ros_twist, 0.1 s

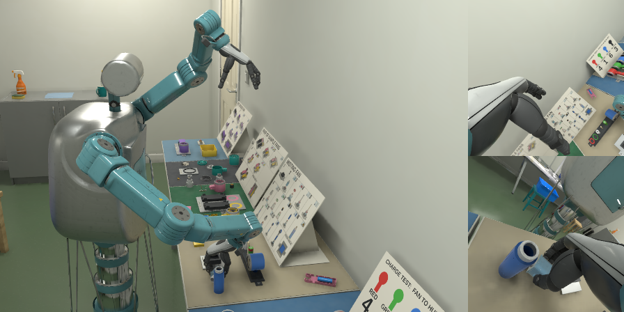R 405 -175 31, 0 -1 -100, -92 39 0, 28, tips 15 24 124, 20 68 125, 4 68 125. L 465 7 636, 0 0 -100, -100 0 0, 96, tips 15 12 123, 21 -106 124, 4 -106 125. Base. Camera 440 -1494 920, 1 94 -34, 100 0 2

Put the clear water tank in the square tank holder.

right_twist: {linear: {x: -0.017, y: 0.008, z: 0.004}, angular: {x: 0.00, y: -0.01, z: -0.61}}
right_gripper: {position: 0.014}
right_thumb: {thumb_x: 0.000, thumb_y: 0.000, thumb_z: 0.000}
right_index: {index_x: 0.000, index_y: 0.000, index_z: 0.000}
right_middle: {middle_x: 0.000, middle_y: 0.000, middle_z: 0.000}
left_twist: {linear: {x: 0.000, y: 0.000, z: 0.000}, angular: {x: 0.00, y: 0.00, z: 0.00}}
left_gripper: {position: 0.096}
left_thumb: {thumb_x: 0.000, thumb_y: 0.000, thumb_z: 0.000}
left_index: {index_x: 0.000, index_y: 0.000, index_z: 0.000}
left_middle: {middle_x: 0.000, middle_y: 0.000, middle_z: 0.000}
cmd_vel: {linear: {x: 0.000, y: 0.000}, angular: {z: 0.00}}
